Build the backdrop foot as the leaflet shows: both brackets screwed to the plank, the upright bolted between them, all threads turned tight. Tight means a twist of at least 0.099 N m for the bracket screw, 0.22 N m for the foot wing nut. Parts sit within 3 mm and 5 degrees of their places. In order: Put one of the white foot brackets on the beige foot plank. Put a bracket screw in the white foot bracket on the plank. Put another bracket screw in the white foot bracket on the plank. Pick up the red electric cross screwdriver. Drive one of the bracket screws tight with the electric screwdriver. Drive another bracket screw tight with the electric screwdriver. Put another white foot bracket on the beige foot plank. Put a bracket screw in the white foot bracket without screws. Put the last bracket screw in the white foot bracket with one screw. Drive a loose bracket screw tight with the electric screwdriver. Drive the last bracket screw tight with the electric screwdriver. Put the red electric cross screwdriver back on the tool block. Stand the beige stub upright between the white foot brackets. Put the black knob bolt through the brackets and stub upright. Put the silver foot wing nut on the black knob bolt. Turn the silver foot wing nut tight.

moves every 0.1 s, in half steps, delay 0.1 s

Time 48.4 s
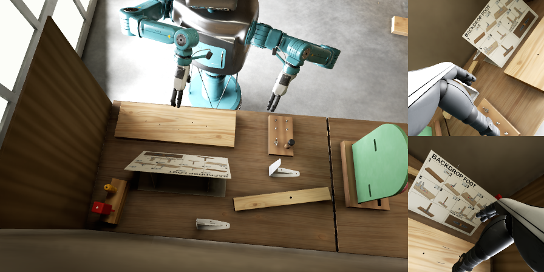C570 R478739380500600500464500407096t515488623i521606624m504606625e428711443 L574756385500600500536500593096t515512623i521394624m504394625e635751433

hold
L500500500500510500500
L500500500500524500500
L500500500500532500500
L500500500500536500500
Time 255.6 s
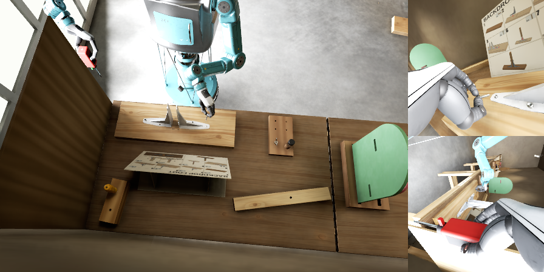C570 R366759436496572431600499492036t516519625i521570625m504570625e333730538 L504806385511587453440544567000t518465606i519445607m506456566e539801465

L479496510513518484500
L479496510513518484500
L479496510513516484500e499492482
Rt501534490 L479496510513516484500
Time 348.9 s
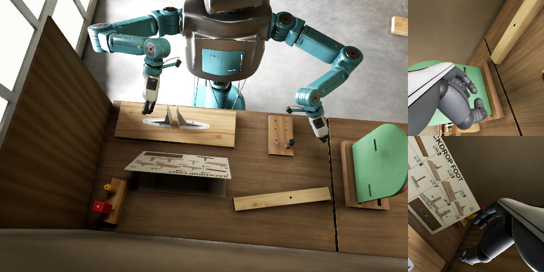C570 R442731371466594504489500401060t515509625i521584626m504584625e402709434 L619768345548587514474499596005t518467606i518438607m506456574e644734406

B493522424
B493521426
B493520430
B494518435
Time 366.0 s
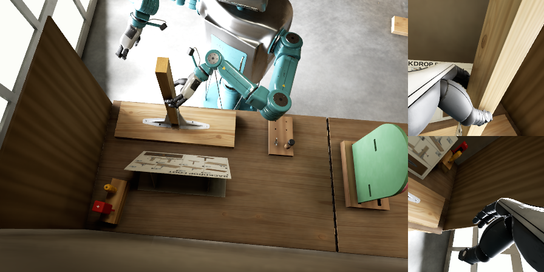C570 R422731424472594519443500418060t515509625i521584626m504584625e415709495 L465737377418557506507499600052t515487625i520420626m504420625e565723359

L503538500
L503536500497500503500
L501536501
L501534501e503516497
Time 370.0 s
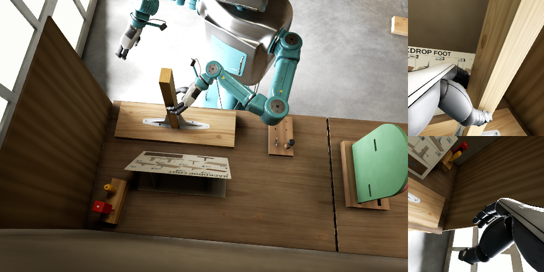C570 R422731424472594519443500418060t515509625i521584626m504584625e415709495 L466753377418556508509499600052t515487624i520420626m504420625e566733358

L501502499
L501504499
L500502500
hold
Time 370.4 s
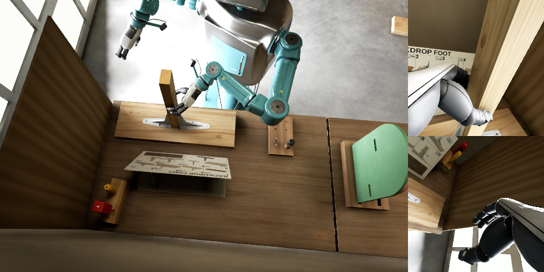C570 R422731424472594519443500418060t515509625i521584626m504584625e415709495 L466753376418556508509499600052t516487624i520420626m504420625e567733358

hold
L501496501
L501492501
L500492500
L500494500497498500500t503466491
hold
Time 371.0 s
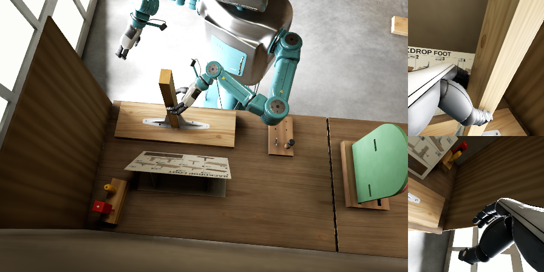C570 R422731424472594519443500418060t515509625i521584626m504584625e415709495 L466753377418556508509499600052t516487624i520420626m503420625e566733358

hold
hold
hold
hold
L501500499e500494500
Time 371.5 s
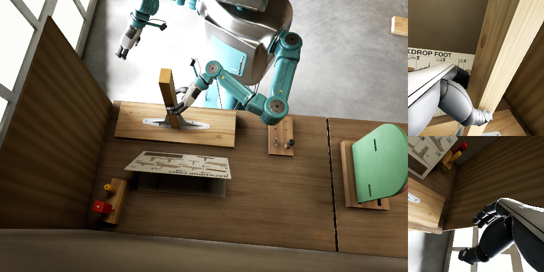C570 R422731424472594519443500418060t515509625i521584626m504584625e415709495 L466752376418557506508501600052t515487624i520420626m503420625e566733358

L501502499e500494500
L501502501
L501502501
hold
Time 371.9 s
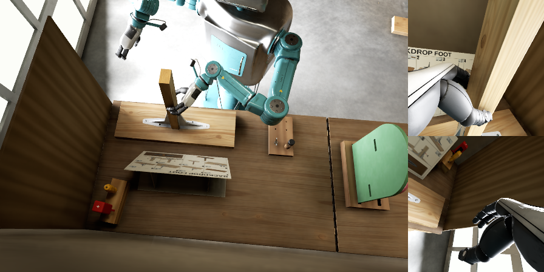C570 R422731424472594519443500418060t515509625i521584626m504584625e415710495 L466753376418557506508501600052t515487624i520420626m503420625e566732358

hold
L501500499499500499500
Lt502466492
hold
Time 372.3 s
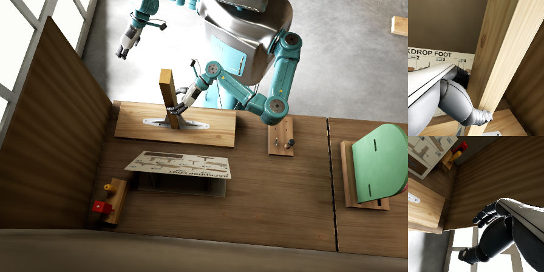C570 R422731424472594519443500418060t515509625i521584626m504584625e415710495 L466753376418557506508501600052t516487624i520420626m504420625e566732358

L500502500t501474495i500517497m501509498
Lt500491499i500506499m500503499
Lt500501500i500499500m500499500
Lt500501500i500498500
Lt500501500i500498500m500498500
Lt500501500i500498500m500497500
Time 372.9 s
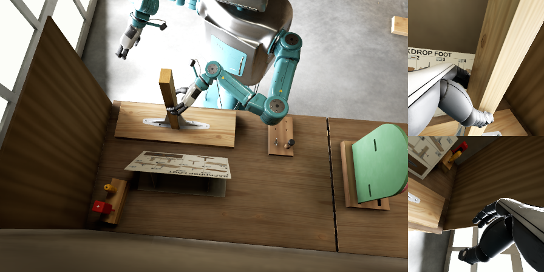C570 R422731424472594519443500418060t515509625i521584626m504584625e415710495 L466753376418557506508501600056t516490624i521418626m504419625e566732358

L500500500t500505500i500495500m500494500
Lt499511499i500490500m500490500
Lt499513499i500490500m500490500
Lt499507500i500494500m500494500
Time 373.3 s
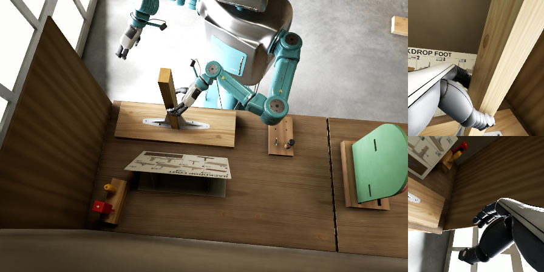C570 R422731424472594519443500418060t515509625i521584626m504584625e415710495 L466754376418557506508501600071t515497624i521411626m504411625e566732358

Lt500501501
Lt500497501
Lm501500500
hold
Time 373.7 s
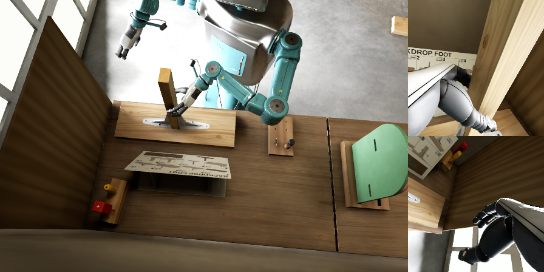C570 R422731424472594519443500418060t515509625i521584626m504584625e415710495 L466753376418557506508501600078t515500625i521407626m504407625e566732358

hold
R516514501500486494500t500506500i500495500m500495500 L527482498
R530530501500472492500t500511500i500489500m500489500 L552464496500502500500
R537536503499466490500t500512500i500488500m500488500 L574458491500504497500e575468487
R540538503500464489500t500511500i500488500m500488500 L581464484497508492500
